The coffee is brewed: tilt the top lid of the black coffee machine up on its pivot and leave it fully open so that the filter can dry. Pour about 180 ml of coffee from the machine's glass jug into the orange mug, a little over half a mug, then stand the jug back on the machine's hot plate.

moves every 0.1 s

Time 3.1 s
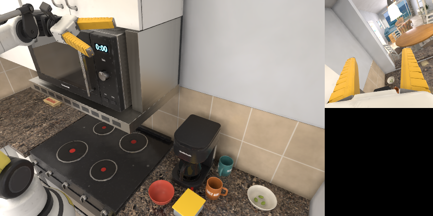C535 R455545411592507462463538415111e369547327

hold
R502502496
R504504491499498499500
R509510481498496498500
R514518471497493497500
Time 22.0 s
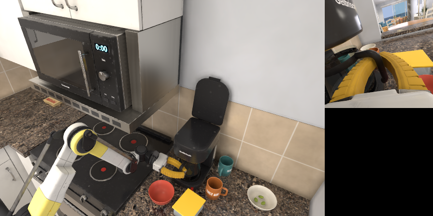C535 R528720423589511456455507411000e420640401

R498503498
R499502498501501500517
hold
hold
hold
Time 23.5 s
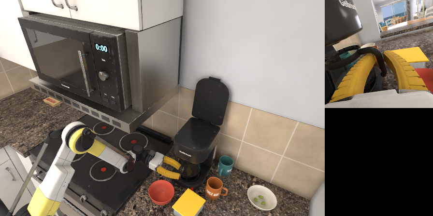C535 R522720425589511455455507411024e418639402

R486499508509502493503
R489500508517504488500
R493502508524505483516
R496503508529506479500
R498503508530507478535
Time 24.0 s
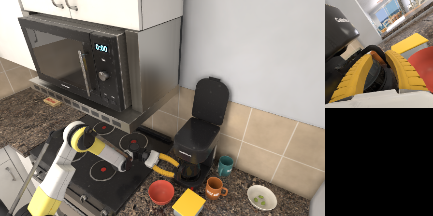C535 R517721430588505452456548424040e418643407

R499503507531507478500
R501503506531507478537
R503503506530507478500
R504503505529507479533
R504503503527506481500
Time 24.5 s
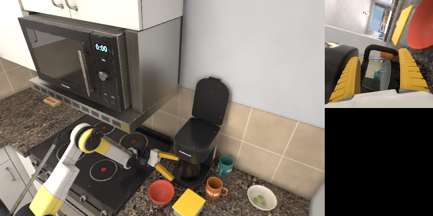C535 R518722433581499442478593469107e421650413

R504503502524506483500
R503502500518504487500
R502501500511503492500
R501500500505501496500
R500500500
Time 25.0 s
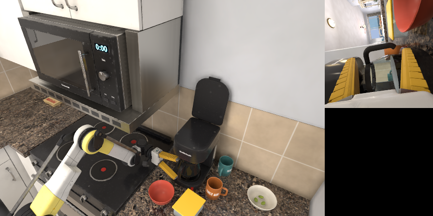C535 R519723433577500436498600497111e422653415

hold
hold
R502501498
R505501497500499500500
R508501495500498500500
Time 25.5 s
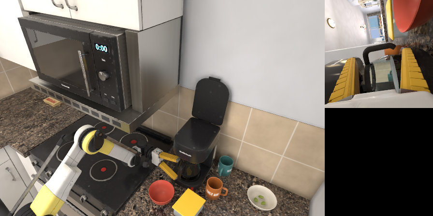C535 R520723432578500437498600497111e423653414

R509500494500498500500
R508500493
R507500494500499500500
R507500495
R507500496
